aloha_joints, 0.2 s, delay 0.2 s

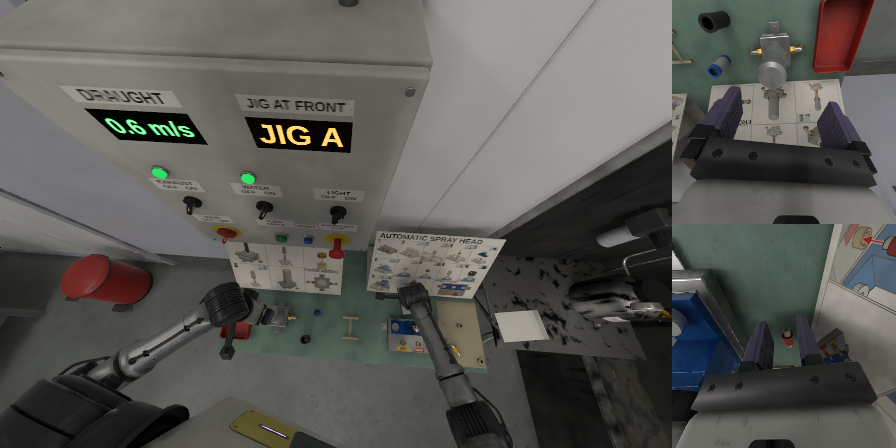R joints 10 18 -39 75 15 -75 100, 404 -196 26, 4 -9 -99, 92 39 0, 31. L joints -25 40 -18 141 26 -99 41, 196 264 245, 0 0 -100, 0 100 0, 94. Torso joints 517. Base. Camera 219 20 939, 41 14 -90, 32 -95 0
[-0.443, 0.703, -0.312, 2.460, 0.445, -1.734, 0.721, 1.00, 0.183, 0.306, -0.673, 1.314, 0.262, -1.302, 1.740, 0.33, 0.517, 0.000, 0.000, 0.000]

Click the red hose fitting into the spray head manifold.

[-0.443, 0.703, -0.312, 2.460, 0.446, -1.734, 0.721, 1.00, 0.194, 0.282, -0.673, 1.239, 0.253, -1.251, 1.734, 0.22, 0.517, 0.000, 0.000, 0.000]
